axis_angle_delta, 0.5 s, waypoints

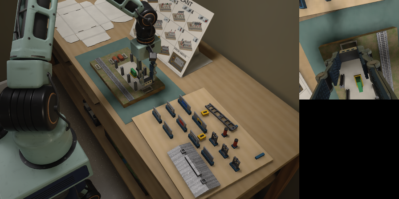R 470 197 93, 0 1 -100, -100 1 0, 36. Base. Camera 22 -524 871, 37 58 -73, 83 -55 -2

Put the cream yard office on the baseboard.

position: -0.1 0.0 -2.4; gripper: 0.0
